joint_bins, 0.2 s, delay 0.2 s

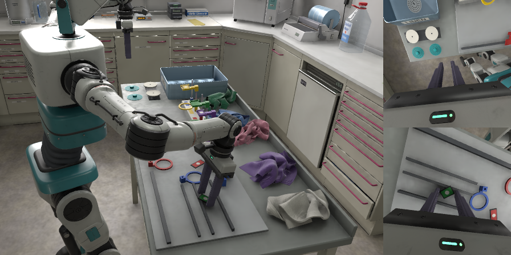R joints 75 88 -90 105 -88 84 -157, 316 -463 26, -18 7 -98, 13 99 5, 50. L joints 124 66 -104 109 -71 102 25, 400 329 255, 0 0 -100, -31 -95 0, 24. Torso joints 402. Base. Camera -183 -1126 738, 48 73 -49, 85 -53 3

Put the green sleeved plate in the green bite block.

133 130 134 133 131 138 132 94 128 128 128 128 128 128 128 48 128 128 128 128
